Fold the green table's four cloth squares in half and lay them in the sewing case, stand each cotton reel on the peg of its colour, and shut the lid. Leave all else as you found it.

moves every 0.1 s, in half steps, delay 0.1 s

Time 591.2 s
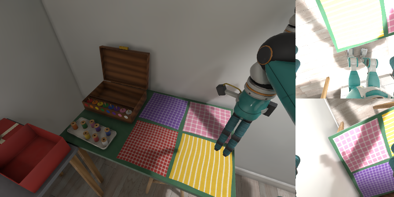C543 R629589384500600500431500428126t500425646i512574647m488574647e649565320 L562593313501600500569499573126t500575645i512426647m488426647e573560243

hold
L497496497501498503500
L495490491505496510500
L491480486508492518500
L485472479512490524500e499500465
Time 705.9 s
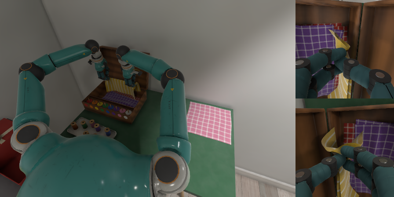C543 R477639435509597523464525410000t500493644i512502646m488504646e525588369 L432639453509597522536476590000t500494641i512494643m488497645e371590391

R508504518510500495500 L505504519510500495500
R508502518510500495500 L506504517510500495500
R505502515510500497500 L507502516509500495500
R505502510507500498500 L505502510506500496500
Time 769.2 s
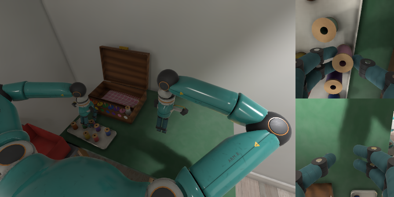C543 R518631348500600500462500407024t500479646i512520646m488520647e580584309 L420666382500600500538500593018t500517645i512482646m488483646e349597363

L500454500i500511497e500482494
L502448501t500488496m500508497
L508448501499500502500
L517450505
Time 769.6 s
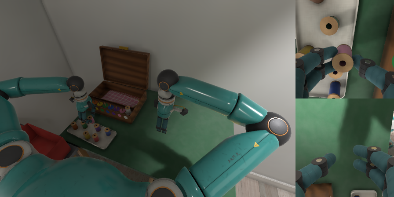C543 R518631348500600500462500407024t500479646i512520646m488520647e580585309 L420656382500600501537500593018t500518645i512482647m488483646e349593361

L526456506
L536464506
L545476507
L549484506
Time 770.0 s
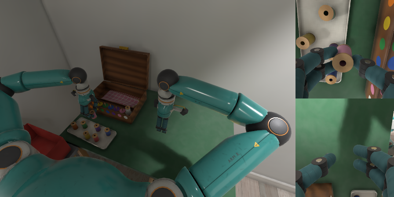C543 R518631348500600500462500407024t500479646i512520646m488520647e580585309 L428647384499600500537500593018t500518645i512482647m488483646e356590366

L553490508
L555492509
L553492508
L554490506
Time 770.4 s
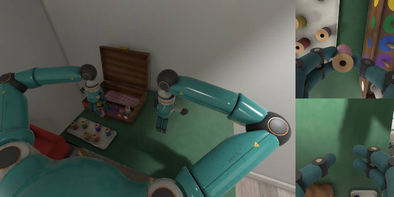C543 R518631348500600500462500407024t500479646i512520646m488520647e580585309 L438645385499600500538500593018t500518645i512482647m488483646e364589370

L554490506e551488518
L553492508501500498500
L552492510
L547498518
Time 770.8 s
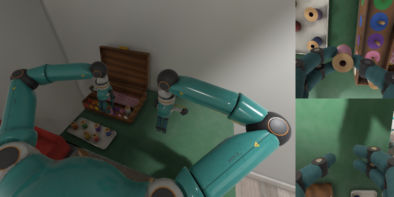C543 R518631348500600500462500407024t500479646i512520646m488520647e580585309 L450643387500600500537500593018t500518645i512482647m488483646e375587374

L538502534
L530506544
L529506546
L528506539
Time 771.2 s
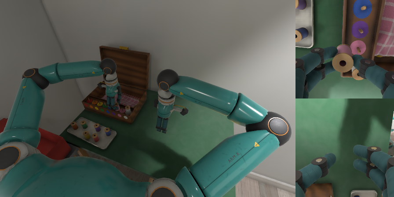C543 R518631348500600500462500407024t500479646i512520646m488520647e580585309 L458644394500600500537500593018t500518645i512482647m488483646e385589377

L521504530
L512502520
hold
L502500501
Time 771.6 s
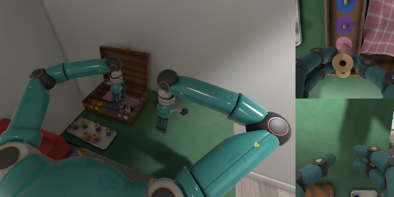C543 R518631348500600500462500407024t500479646i512520646m488520647e580585309 L462644400500600500537500593018t500518645i512482647m488483646e391590379

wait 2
L500500500
hold
L500504500498500499500
L498508499
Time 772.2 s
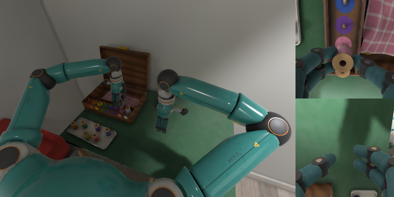C543 R518631348500600500462500407024t500479646i512520646m488520647e580585309 L462644400500600500538500593018t500518645i512482647m488483646e391590379

L498510499
L500510500
L500512500
L500512500
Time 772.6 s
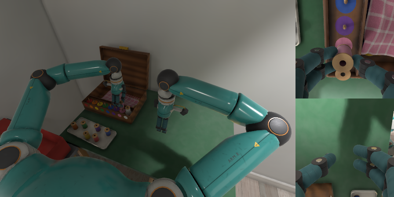C543 R518631348500600500462500407024t500479646i512520646m488520647e580585309 L462647400500600500537500593018t500518645i512482647m488483646e390591379

L500512500
L500512500
L500512500
L500510500
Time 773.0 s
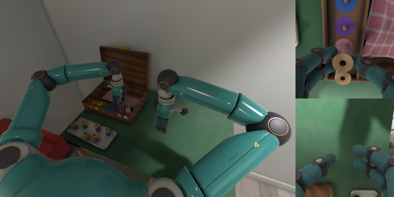C543 R518631348500600500462500407024t500479646i512520646m488520647e580585309 L462650400500600500537500593018t500518645i512482647m488483646e390593379

L500510500
L500512500
L500512500
L500510500
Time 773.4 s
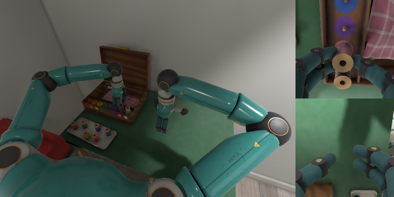C543 R518631348500600500462500407024t500479646i512520646m488520647e580585309 L462652400500600500537500593018t500518645i512482647m488483646e390594379

L500508500
L500508500
L500508500
L500508500
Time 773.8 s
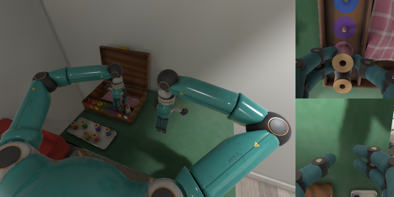C543 R518631348500600500462500407024t500479646i512520646m488520647e580585309 L462654400500600500537500593018t500518645i512482647m488483646e390595380

L500508500
L500500500
hold
hold
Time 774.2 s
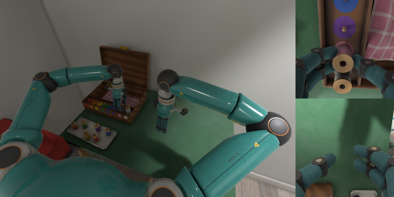C543 R518631348500600500462500407024t500479646i512520646m488520647e580585309 L462654400500600500537500593018t500518645i512482647m488483646e390595380

hold
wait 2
Lt500493498i500506498m500504499
Lt500499500i500501500m500501500
Lt500501500i500499500m500499500
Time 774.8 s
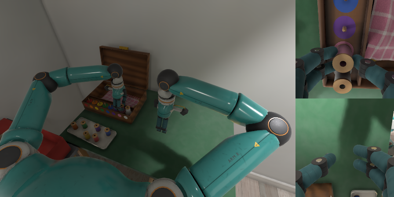C543 R518631348500600500462500407024t500479646i512520646m488520647e580585309 L462654400500600500537500593019t500518646i512482647m488483646e390595380

Lt500502500i500497500m500497500
Lt500503500i500496500m500496500
Lt500507500i500493500m500492500
Lt500509500i500493500m500492500
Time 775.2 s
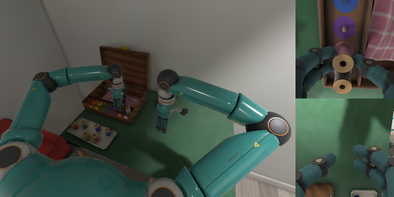C543 R518631348500600500462500407024t500479646i512520646m488520647e580585309 L462654400500600500537500593025t500521646i512478647m488479646e390595380

hold
hold
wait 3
L500498500
L500496500
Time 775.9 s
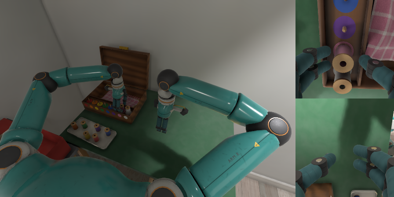C543 R518631348500600500462500407024t500479646i512520646m488520647e580585309 L462654400500600500537500593040t500529646i512472647m488472646e390595380

L500488500
L498480499
L498472499
L500462500
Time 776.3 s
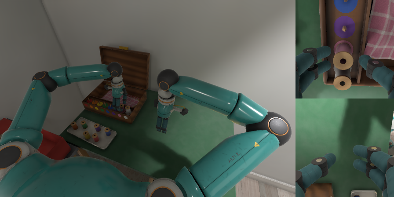C543 R518631348500600500462500407024t500479646i512520646m488520647e580585309 L462651400500600500537500593040t500529646i512472647m488472646e390594380

L502466501
L500482500
hold
hold
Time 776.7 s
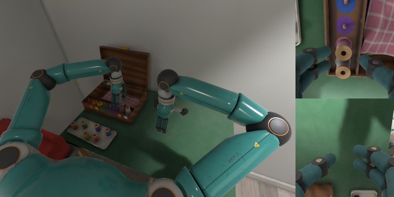C543 R518631348500600500462500407024t500479646i512520646m488520647e580585309 L462645400500600500538500593040t500529646i512472647m488472646e390591379

hold
L491500490
L480498479
L465498469
L458498460
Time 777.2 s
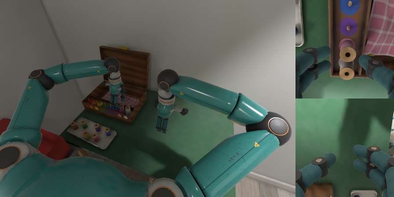C543 R519631348500600500462500407024t500479646i512520646m488520647e580585309 L460645397500600500537500593040t500529646i512472647m488472646e388591378

L453496456
L453498456
L451506461
L447514464
